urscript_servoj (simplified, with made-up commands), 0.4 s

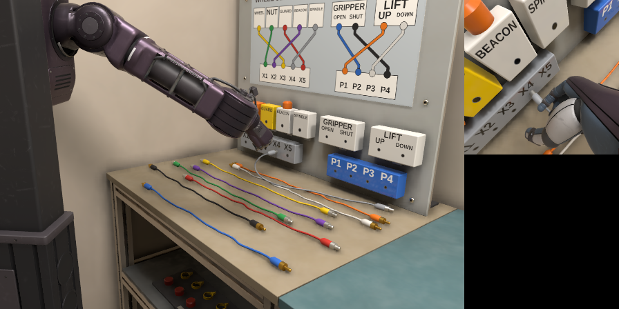R joints -10 59 5 99 29 -57 146, 470 -486 101, 83 18 -53, -16 -83 -53, 17, tips 13 19 105, 13 60 105, 5 37 62, -9 34 56, -18 33 50. Torso joints 759. Base. Camera -761 -495 408, 96 7 -28, 8 -100 1
servoj([-0.1667, 1.0258, 0.0802, 1.7283, 0.5092, -1.0017, 2.5429])
rq_move(201)
set_thumb([0.013, 0.019, 0.105])
set_index([0.013, 0.060, 0.105])
set_middle([0.005, 0.037, 0.062])
set_ring([-0.009, 0.034, 0.056])
set_little([-0.018, 0.033, 0.050])
set_torso([0.759])
set_base([0.000, 0.000, 0.0000])

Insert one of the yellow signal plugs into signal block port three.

servoj([-0.2009, 1.0843, -0.0406, 1.7472, 0.4494, -0.7350, 2.2512])
set_index([0.013, 0.061, 0.105])
